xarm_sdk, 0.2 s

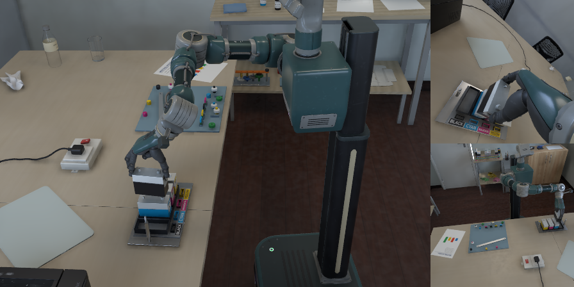R 523 210 937, 0 0 -100, 97 -23 0, 85, tips 15 -2 125, 24 99 126, 7 98 125, -10 42 56, -22 42 51. Base. Camera 335 1285 1768, 0 -82 -57, -100 3 -5
arm.set_servo_cartesian([523.2, 209.5, 936.6, -179.9, 0.2, 76.4])
arm.set_gripper_position(752)
arm.move_thumb(15.3, -1.6, 125.1)
arm.move_index(23.7, 99.0, 126.3)
arm.move_middle(6.7, 97.8, 125.2)
arm.move_ring(-10.1, 42.4, 56.1)
arm.move_little(-21.8, 41.5, 51.4)
base.move(0.0, 0.0, 0.0)

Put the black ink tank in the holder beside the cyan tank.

arm.set_servo_cartesian([531.5, 248.0, 906.8, -180.0, -0.2, 81.4])
arm.set_gripper_position(621)
arm.move_thumb(16.0, 27.8, 125.2)
arm.move_index(23.0, 87.9, 128.7)
arm.move_middle(6.3, 82.1, 124.7)
arm.move_ring(-10.2, 42.7, 55.7)
arm.move_little(-21.1, 40.6, 52.2)
base.move(0.0, -0.1, 0.0)
